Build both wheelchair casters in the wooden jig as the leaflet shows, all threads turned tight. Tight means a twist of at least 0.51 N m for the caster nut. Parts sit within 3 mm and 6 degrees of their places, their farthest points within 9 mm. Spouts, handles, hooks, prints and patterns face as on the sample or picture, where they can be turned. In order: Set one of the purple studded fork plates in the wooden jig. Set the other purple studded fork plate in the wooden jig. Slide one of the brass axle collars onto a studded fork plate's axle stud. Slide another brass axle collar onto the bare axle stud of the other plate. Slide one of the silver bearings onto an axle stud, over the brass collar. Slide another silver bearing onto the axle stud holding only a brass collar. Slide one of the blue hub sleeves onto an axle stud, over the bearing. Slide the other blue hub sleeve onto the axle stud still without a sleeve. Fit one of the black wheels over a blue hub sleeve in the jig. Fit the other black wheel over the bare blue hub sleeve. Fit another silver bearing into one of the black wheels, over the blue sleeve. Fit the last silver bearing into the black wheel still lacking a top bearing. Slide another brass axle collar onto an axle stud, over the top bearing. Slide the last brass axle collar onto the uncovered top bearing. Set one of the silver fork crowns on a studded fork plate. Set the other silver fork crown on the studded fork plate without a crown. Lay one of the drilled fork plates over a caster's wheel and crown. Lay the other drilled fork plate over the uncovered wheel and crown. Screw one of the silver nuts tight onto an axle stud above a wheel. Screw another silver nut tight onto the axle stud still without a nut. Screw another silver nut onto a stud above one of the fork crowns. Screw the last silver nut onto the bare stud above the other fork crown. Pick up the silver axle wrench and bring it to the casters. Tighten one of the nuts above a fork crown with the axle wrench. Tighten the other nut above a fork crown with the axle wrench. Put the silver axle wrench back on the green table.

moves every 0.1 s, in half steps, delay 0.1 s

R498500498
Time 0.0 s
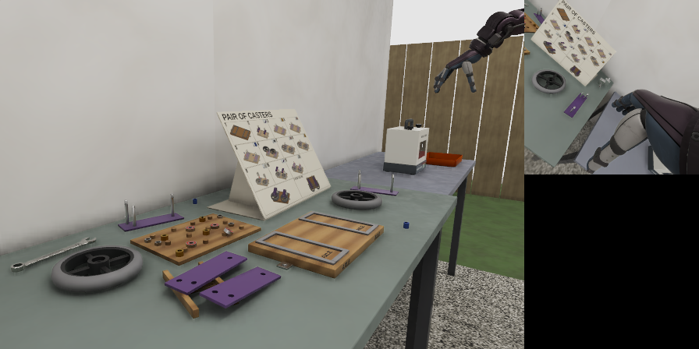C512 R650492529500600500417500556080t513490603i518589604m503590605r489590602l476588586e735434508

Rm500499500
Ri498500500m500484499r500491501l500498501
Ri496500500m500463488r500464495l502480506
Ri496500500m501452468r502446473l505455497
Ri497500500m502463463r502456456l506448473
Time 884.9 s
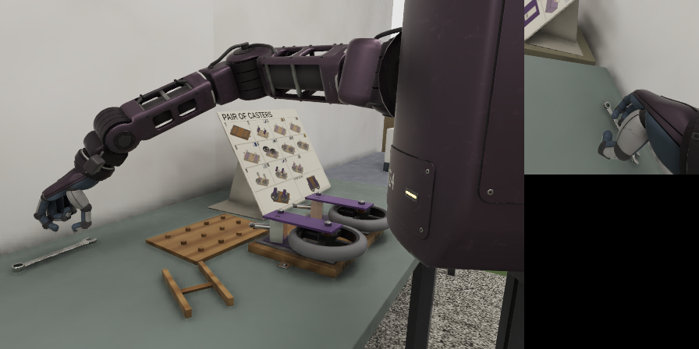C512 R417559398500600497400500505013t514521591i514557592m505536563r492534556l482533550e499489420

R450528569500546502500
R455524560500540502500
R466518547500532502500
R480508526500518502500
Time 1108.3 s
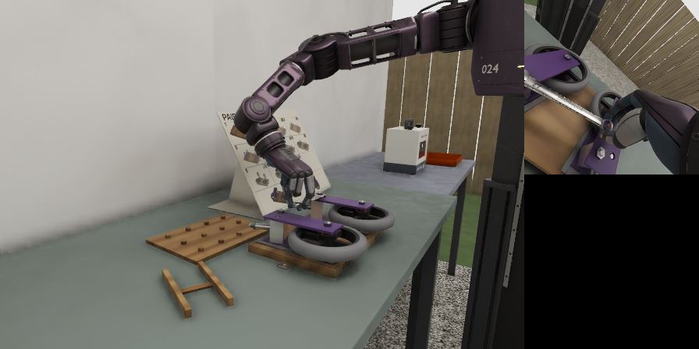C512 R522552423503600499582497443011t513527604i520552605m506549605r492536547l482535543e538475475

R503500506
R505500506
R505500508
R505498510t502513496i499490497m500496499
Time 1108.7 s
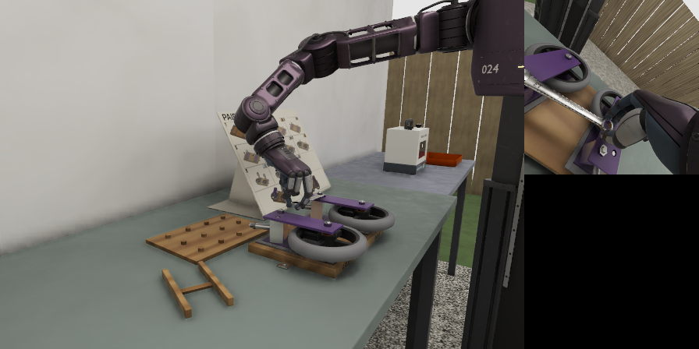C512 R521552424502600498581497442011t512527604i520552605m505549605r492536547l482535543e538475476

R505498510t503515495i498489496m500495498
Rt503517494i498488495
Rm500495498
hold
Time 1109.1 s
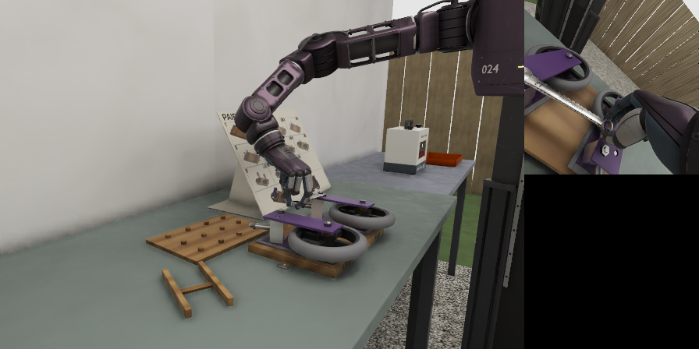C512 R521552425502600498581497442011t512527604i519552605m505549605r492536547l482535543e538474478

hold
R506500501
R506500499
R504500498
R504498496
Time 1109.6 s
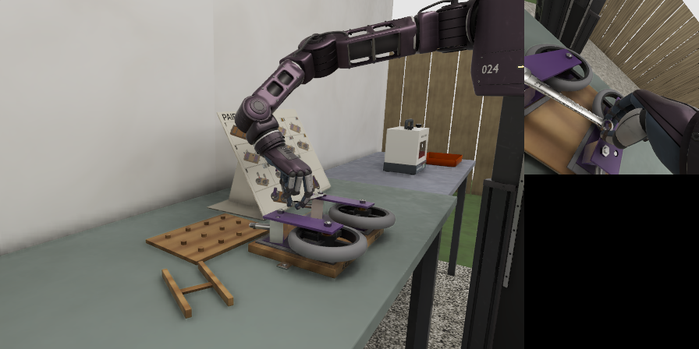C512 R521552425502600498581497442011t512527604i519552605m506549605r492536547l482535543e538474477

R505498493
R506498495
hold
hold
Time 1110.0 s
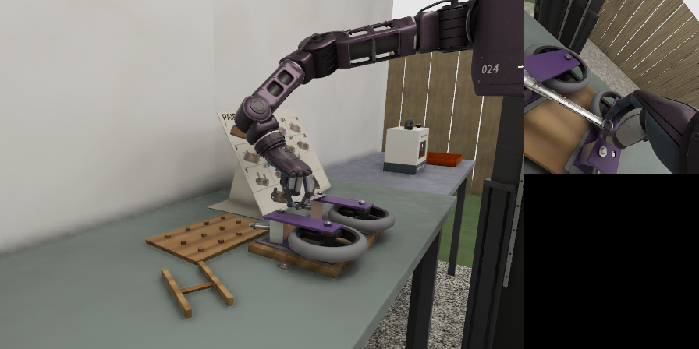C512 R521552424502600498581497442010t512527604i519552605m506549605r492536547l482535543e538475477

R498500500500504500500
R492500503500508500500
R487500507500512500500t503514496i499490497m500497499
R483498510500516500500t502511497i499491497m500498499
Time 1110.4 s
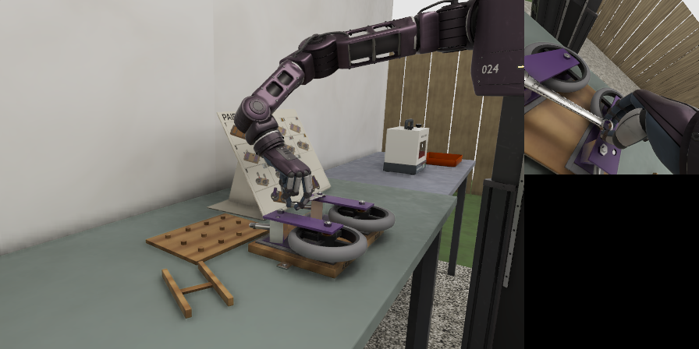C512 R520552424502600498579497439010t512527604i519552605m506549605r492536547l482535543e538475477

R483498510500516500500
R489498509500512500500
R497500508500506500500
R503500508
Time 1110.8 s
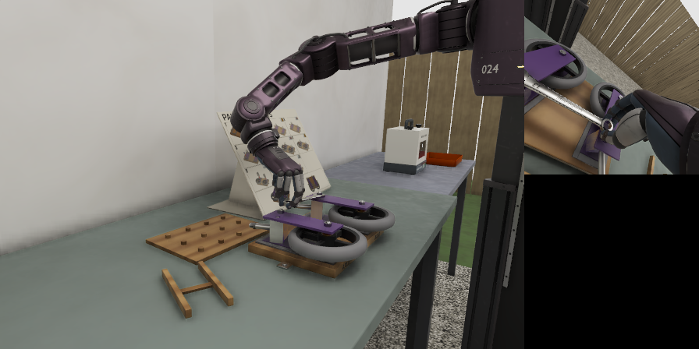C512 R517552426503600498573497431011t512527605i520552605m506549605r492536547l482535543e539475479

R505498508t503513496m500496499
R507498509t503515495i498489496m500495498
R507498509t503517494i498488496
R507500509
